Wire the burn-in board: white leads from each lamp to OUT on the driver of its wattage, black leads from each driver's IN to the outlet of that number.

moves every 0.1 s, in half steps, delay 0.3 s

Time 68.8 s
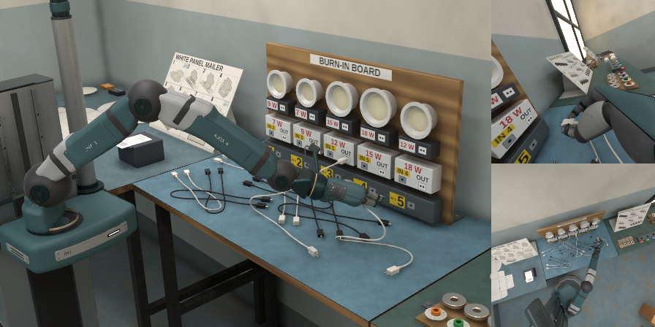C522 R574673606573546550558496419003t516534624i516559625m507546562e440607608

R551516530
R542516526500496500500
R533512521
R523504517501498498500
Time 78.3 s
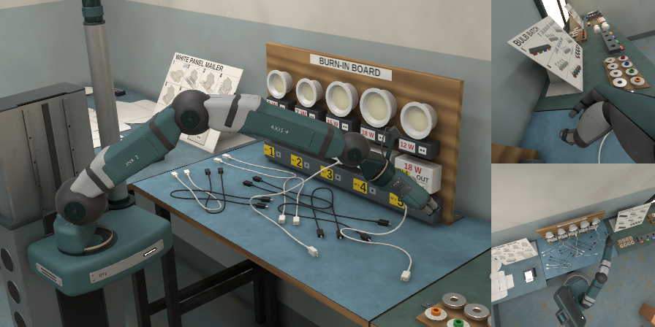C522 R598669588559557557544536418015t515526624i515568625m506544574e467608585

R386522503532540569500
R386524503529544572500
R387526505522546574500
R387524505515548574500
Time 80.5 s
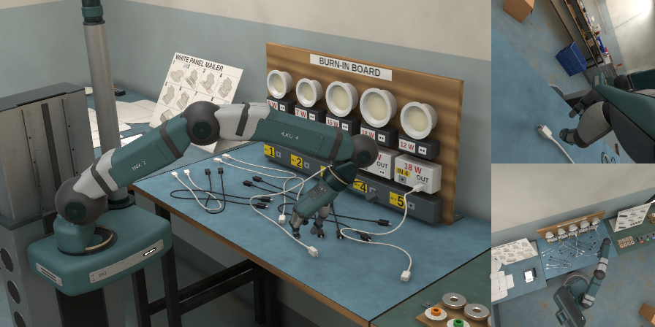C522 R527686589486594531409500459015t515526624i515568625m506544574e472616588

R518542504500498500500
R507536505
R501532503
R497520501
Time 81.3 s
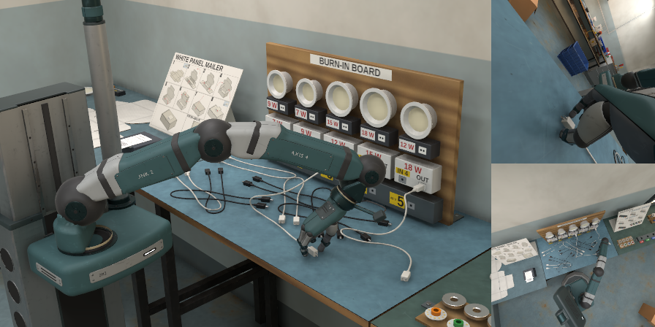C522 R532699590485594531409500458015t515526624i515568625m506544574e478626589

hold
Rt501500501
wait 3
Rt501506500i500495500
hold
Rt500507500i500495500
Rt501507499i501495500
Rt501507499i501494500
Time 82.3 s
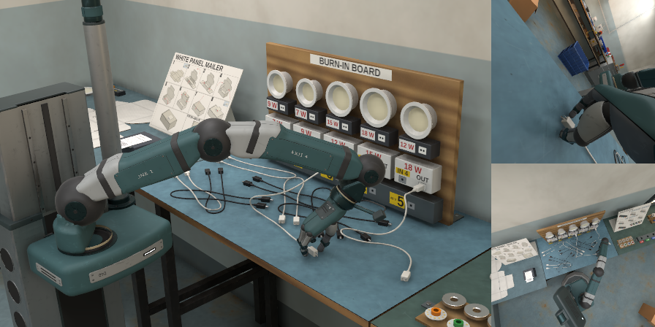C522 R532699591486594531409500458014t515526625i515568625m506544574e477626589

Rt501506500i501494500
Rt500504500i500493500
Rt501500500
Rt500504498i501493497m500500499
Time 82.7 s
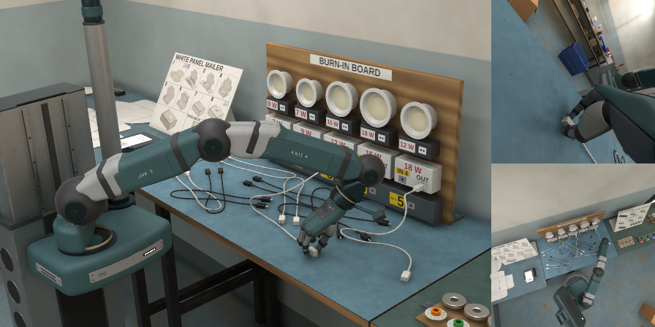C522 R532699590486594531409500458004t515534624i516562626m506544574e477626589

Rt501509497i502489496m500500497
R501502498t501513496i502487495
R495486492m500500497
R486470486500502500500i502487496m500500497
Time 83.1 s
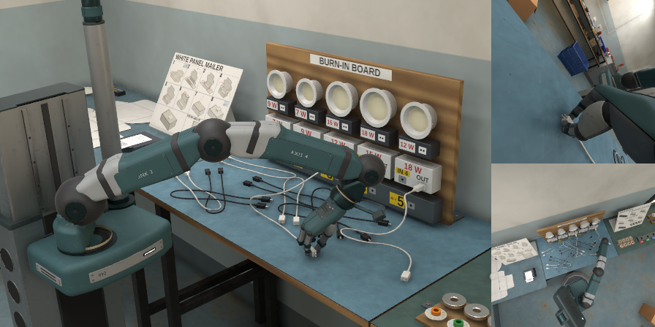C522 R532699591485594531409500458001t515535625i515560627m506544574e477626589

R480456484500504500500t501510497i502489497m500500497
R481458487t500506498i501493498m500500497
R488474491t501505498i501494498m500500497
R495490496m500500497
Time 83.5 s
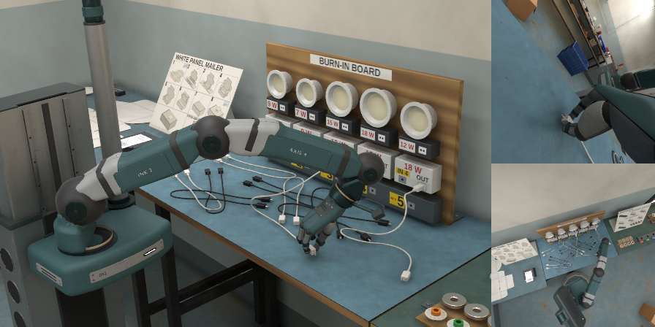C522 R530696589486594531409500459000t515537624i516559626m506544570e476623588

Rt501506498
hold
R500500500503496497500t501508498i501493498
R506500502521474482500t501509497i502492497m500500499
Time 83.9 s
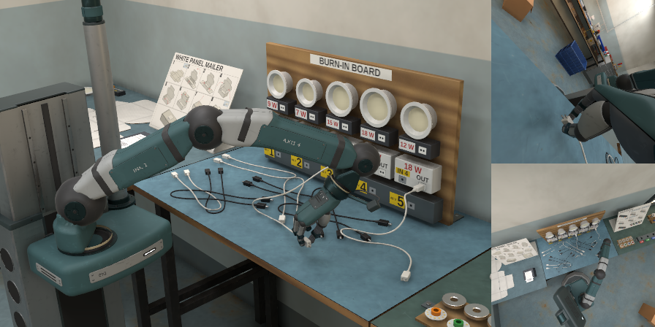C522 R528691587486594532408500460001t515536624i516558626m506544567e473618587

R512502502538450465500m500501498
R514500503545434455500t501510497i501490497
R516500504541426451500t501511496i501488496m500500498
R517500506534422453500t501513496i501486495
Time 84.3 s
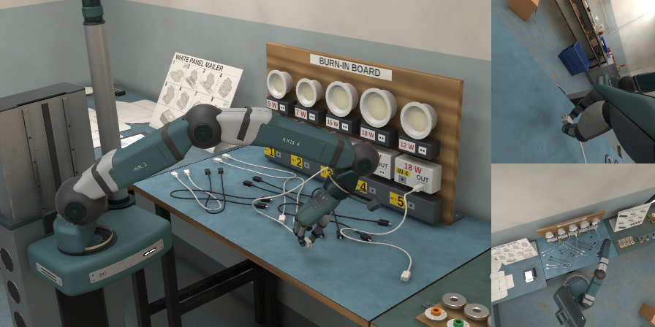C522 R529691588488592536411506454000t515536624i516558626m506544566e472616587

R518498509526420452500t502515495i503485494m500500499
R518498509519418454500t502516495i503483494
R518498509512418455500t502518493i503482493
R519498511506416455500
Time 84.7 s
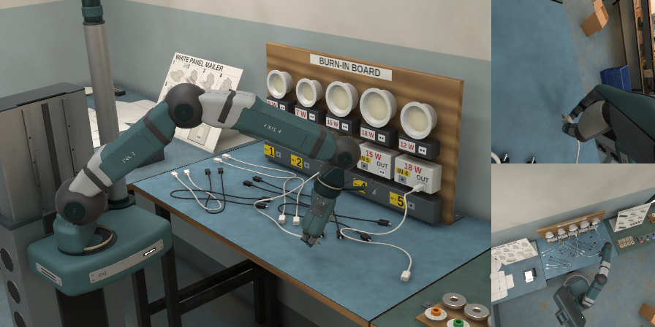C522 R532691589492583556445543429000t515537624i516559626m506545564e463603586

R519498513500414455500
R517496513494414457500i503481493
R517496513488414457500
R516496514482416457500
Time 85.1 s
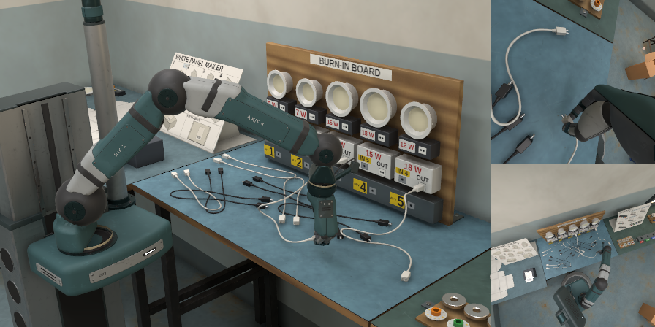C522 R535691591483578560507561421000t515537624i516558626m506545563e456596586

R515496516477418457500
R513498516472420460500
R511502517466422460500
R509512516463428461500
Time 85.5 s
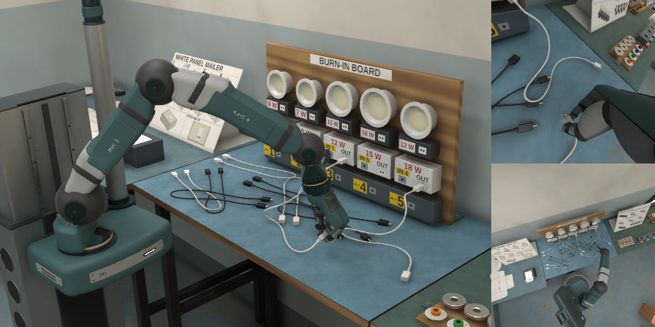C522 R538690593476587542568546443000t515537624i516558626m506545563e449590587

R507526515466438466500
R505540510478462479500
R502542505491484490500t501512496i502486495
R501528503t501507498i502491497
